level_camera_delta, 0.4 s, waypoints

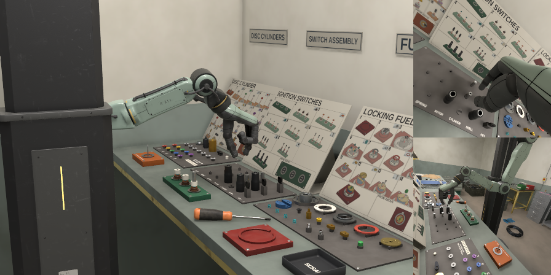R 102 407 1619, 4 100 2, 91 -4 41, 8, tips 19 37 149, 21 76 150, 8 52 90, -13 49 79. Base. Camera 1347, 0 22 98, 100 1 0

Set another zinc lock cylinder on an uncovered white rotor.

R523545512501500498501t500500500i500499500m500500500r500500500 B500500500
